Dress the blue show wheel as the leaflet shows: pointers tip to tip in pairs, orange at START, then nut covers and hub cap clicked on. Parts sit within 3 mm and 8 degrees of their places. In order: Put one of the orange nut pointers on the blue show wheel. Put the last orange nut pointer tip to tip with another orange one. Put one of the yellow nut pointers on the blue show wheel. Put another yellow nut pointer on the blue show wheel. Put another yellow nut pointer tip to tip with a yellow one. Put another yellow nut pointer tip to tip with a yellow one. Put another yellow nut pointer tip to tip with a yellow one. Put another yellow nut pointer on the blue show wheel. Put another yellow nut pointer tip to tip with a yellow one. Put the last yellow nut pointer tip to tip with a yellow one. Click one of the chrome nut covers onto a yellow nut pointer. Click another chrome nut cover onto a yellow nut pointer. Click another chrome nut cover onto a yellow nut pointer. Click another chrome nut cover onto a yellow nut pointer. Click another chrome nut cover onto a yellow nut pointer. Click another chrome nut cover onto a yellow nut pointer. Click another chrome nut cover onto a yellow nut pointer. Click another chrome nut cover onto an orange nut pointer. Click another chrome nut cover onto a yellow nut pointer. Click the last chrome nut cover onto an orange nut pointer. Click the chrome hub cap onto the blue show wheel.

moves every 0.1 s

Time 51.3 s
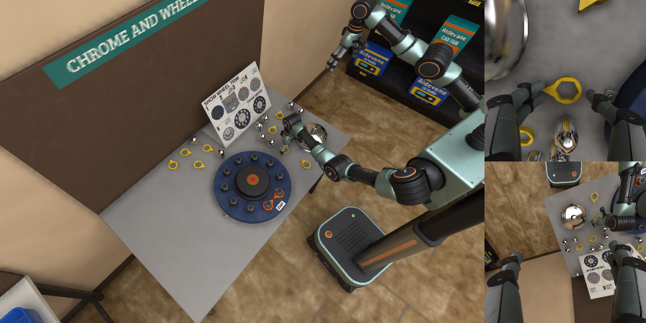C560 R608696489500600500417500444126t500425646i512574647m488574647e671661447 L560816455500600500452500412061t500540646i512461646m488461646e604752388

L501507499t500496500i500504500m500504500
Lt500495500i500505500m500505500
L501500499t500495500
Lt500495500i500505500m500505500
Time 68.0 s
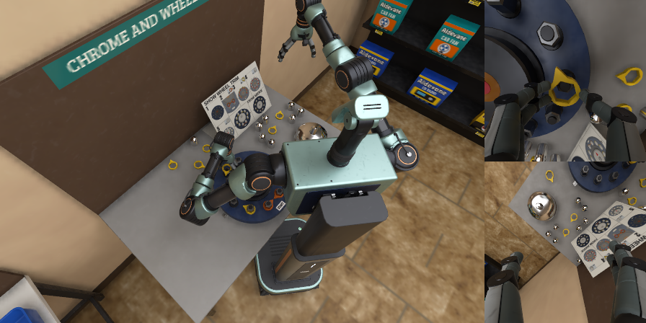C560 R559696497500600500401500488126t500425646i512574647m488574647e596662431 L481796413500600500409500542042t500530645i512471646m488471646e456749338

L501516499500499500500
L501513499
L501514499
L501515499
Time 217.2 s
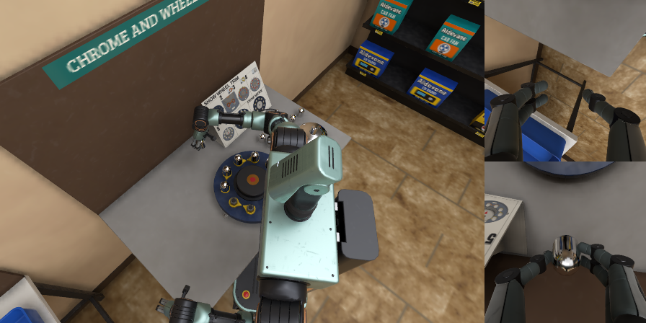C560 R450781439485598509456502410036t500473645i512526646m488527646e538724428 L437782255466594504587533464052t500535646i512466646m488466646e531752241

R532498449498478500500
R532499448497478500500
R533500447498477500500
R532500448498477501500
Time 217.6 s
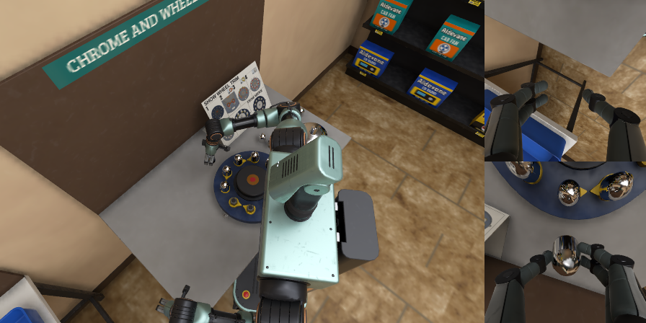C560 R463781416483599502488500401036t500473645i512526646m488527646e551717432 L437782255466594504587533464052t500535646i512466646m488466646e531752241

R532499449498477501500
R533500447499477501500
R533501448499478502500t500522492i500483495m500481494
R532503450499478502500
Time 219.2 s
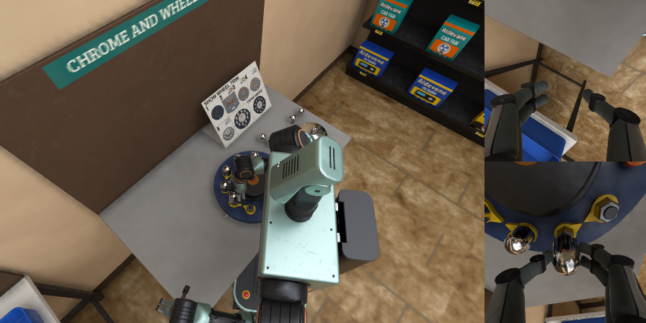C560 R490793373480597486556500417036t500473645i512526646m488527646e581735390 L437782255466594504587533464052t500535646i512466646m488466646e531752241

R501516500
R501514500
R501513500
R500514500
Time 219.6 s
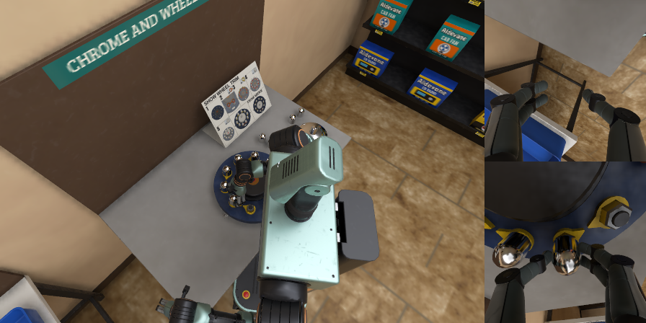C560 R490800373480597486556500417036t500473645i512526646m488527646e581737386 L437782255466594504587533464052t500535646i512466646m488466646e531752241

R500514499
R499512499
R500510500t500518494i500487496m500485496
R500509500t500521493i500485496m500483496
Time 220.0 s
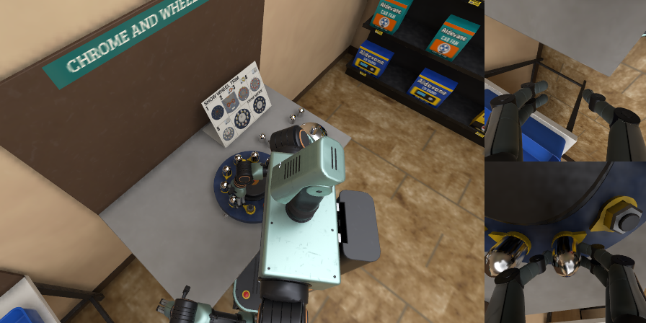C560 R490803372479597487556500417036t500473645i512526645m488526646e581737383 L437782255465594504587534464052t500535646i512466646m488466646e531752241

R500501501t500524491i500483496m500481495
R501494501t500526490i500482495
R500493500m500480494
R501494500i500481494
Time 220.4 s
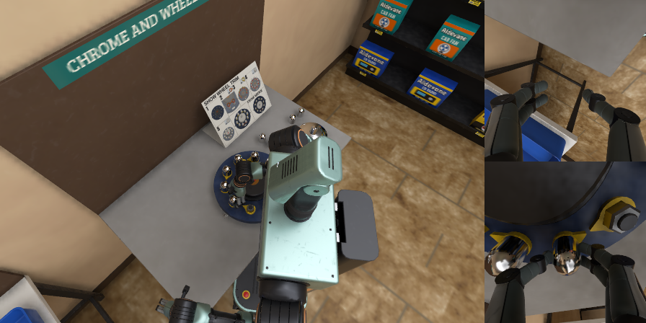C560 R490802373481597486555499417036t500474644i512527646m488527646e581737384 L437782255466594504587533464052t500535646i512466646m488466646e531752241

hold
Rt500524491m500479493
Rt500518494i500485496m500484496
Rt500506498i500495499m500494499
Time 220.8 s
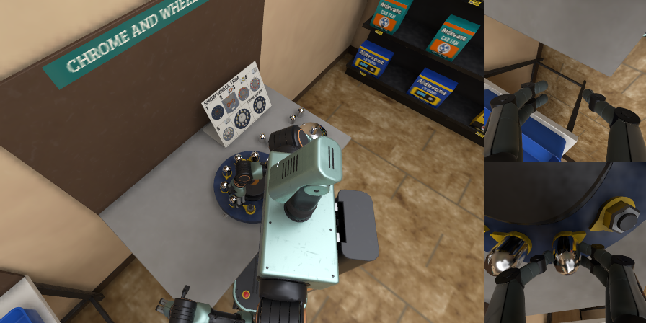C560 R490802373480597486555500417037t500473645i512527646m488527646e581737384 L437782255466594504587533464052t500535646i512466646m488466646e531752241

Rt500499500i500501500m500501500
Rt500498500i500502500m500502500
Rt500497500i500503500m500503500
R501499500t500496500i500504500m500504500
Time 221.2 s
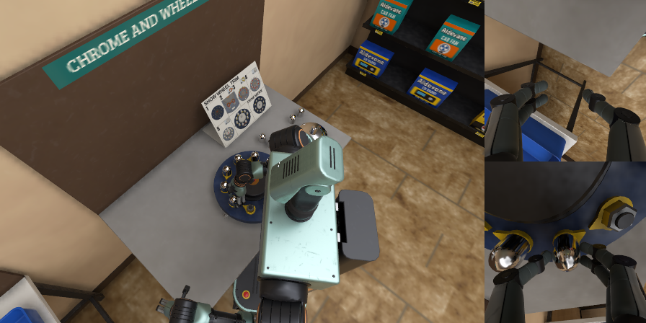C560 R490801373480597486555500417042t500470645i512530646m488530647e581737385 L437782255466594504587533464052t500535646i512466646m488466646e531752241

Rt500495500i500504500m500505500
Rt500495501i500504500
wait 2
Rt500499500
hold
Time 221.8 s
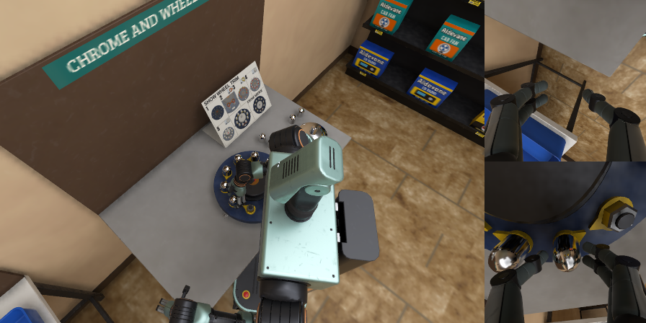C560 R490801373480597486555500417052t500465646i512534646m488534647e581737385 L437782255466594504587533464052t500535646i512466646m488466646e531752241

hold
R500499500
R500496500
R501487499
R501477499501500499500
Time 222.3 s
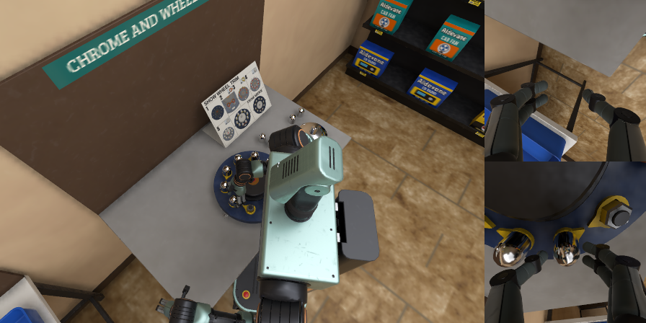C560 R490797373480597487555500417052t500465646i512534646m488534647e581736386 L437782255466594504587533464052t500535646i512466646m488466646e531752241

R500470499505500493500
R498469500509500488500
R498475499509500486500
R499484498507500488500
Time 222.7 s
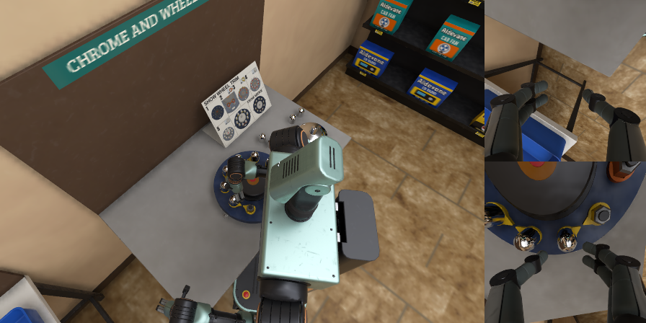C560 R490786373495600497556500417052t500464646i512534646m488534647e572744374 L437782255466594504587533464052t500535646i512466646m488466646e531752241

R500492498505500492500
R501497499502500497500
hold
hold
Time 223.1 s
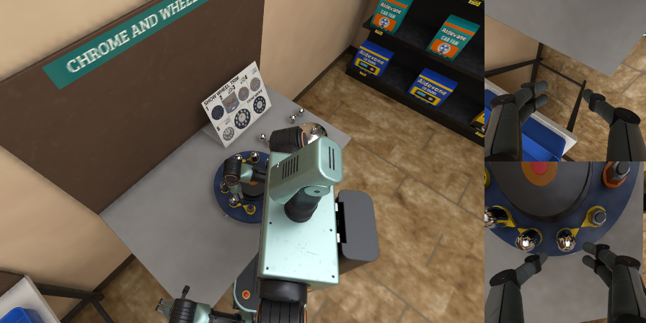C560 R490785373500600500556500417052t500464646i512534646m488534647e567747365 L437782255466594504587533464052t500535646i512466646m488466646e531752241

hold
hold
R500500500
hold
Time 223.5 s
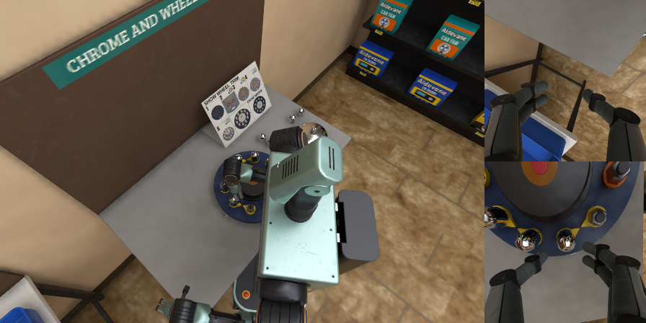C560 R490785373500600500556500417052t500464646i512534646m488534647e567747366 L437782255466594504587533464052t500535646i512466646m488466646e531752241

R500500501
hold
hold
hold
B498499501
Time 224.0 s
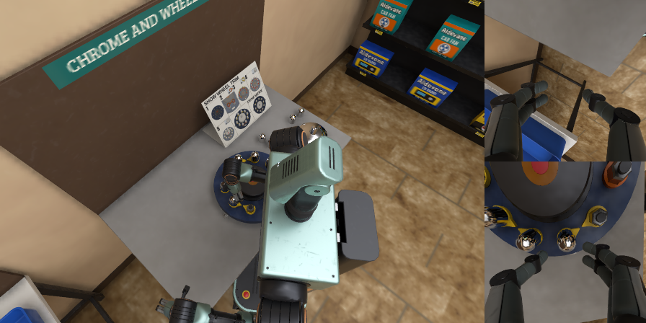C560 R490785373500600500556500417052t500464646i512534646m488534647e566747366 L437782255466594504587533464052t500535646i512466646m488466646e531752241

B493498503
B485496506
B476493510
B468491513
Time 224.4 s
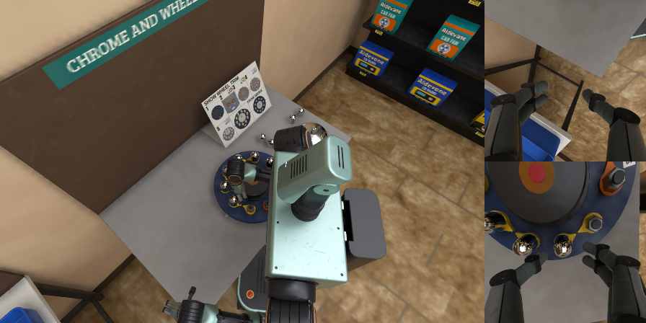C560 R495785373500600500557500418052t500464646i512534646m488534647e572747367 L445782254466594503588533466052t500535646i512466646m488466646e538752241

B461489516
B454486519
B449484522
B444483524
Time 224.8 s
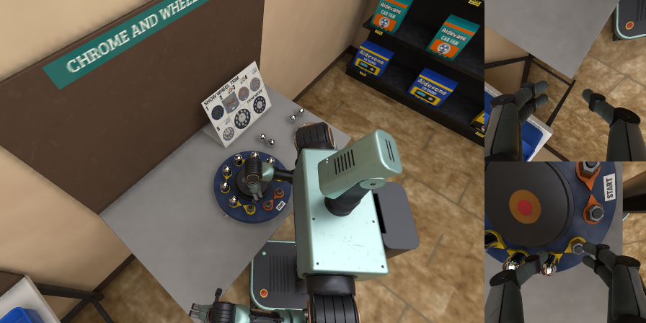C560 R513785374500600500562500422052t500464646i512534646m488534647e588747372 L470782252466594501590533472052t500535646i512466646m488466646e562752245

B440482525
B436480527
B434480528
B431479529
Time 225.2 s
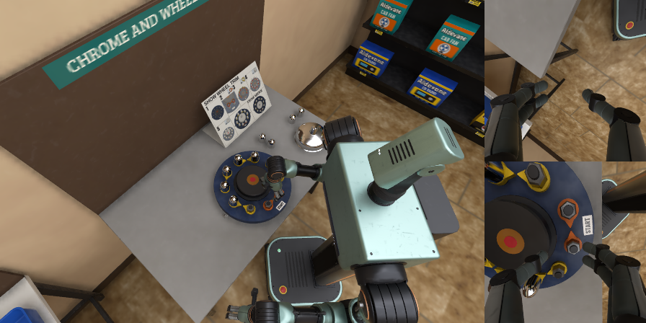C560 R536785376500600500568500427052t500464646i512534646m488534647e610747381 L503782251466594498592533479052t500535646i512466646m488466646e594752252

B433479529
R500500500 B432478529
B435480528
B437481527
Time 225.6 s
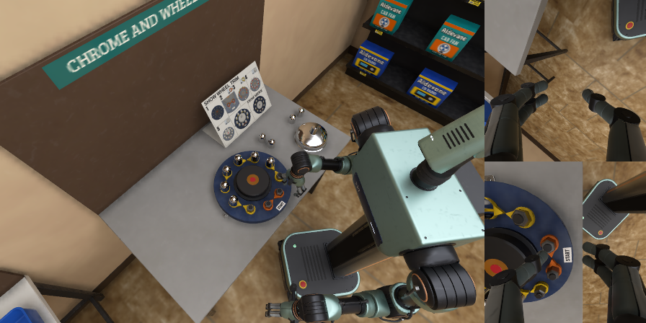C560 R560785381500600500574500433052t500464646i512534646m488534647e633747392 L538781254466594495593534487052t500535646i512466646m488466646e628752262

B440482525
B443483524
B449485522
B456486519
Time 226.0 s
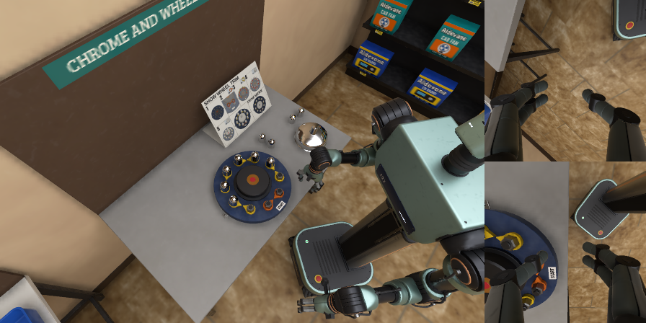C560 R579785387499600500579500438052t500464646i512534646m488534647e651747403 L566781258466594493594534494052t500535646i512466646m488466646e656752273

B460488517
B468490513
B477493510
B485496507
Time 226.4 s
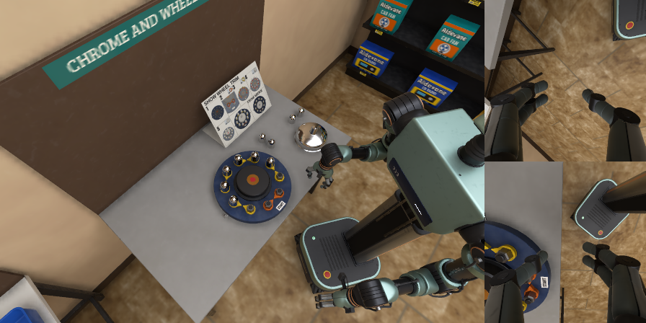C560 R589785390499600500581500441052t500464646i512534646m488534647e662747410 L580781261466594491594534497052t500535646i512466646m488466646e672752280

B492498503
hold
hold
hold
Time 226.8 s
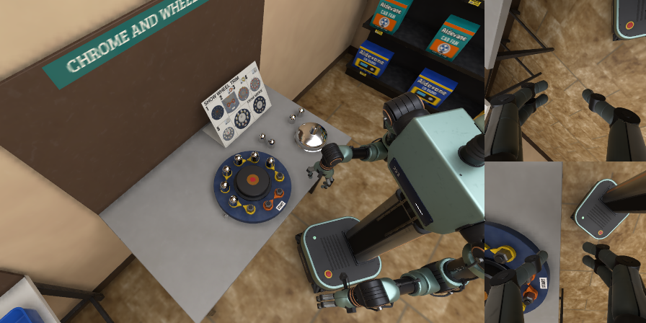C560 R589785390500600500581500442052t500464646i512534646m488534647e663747411 L581782261467594491594533497052t500535646i512466646m488466646e674752281

hold
hold
R494500511500503500500
R485500521500506500500
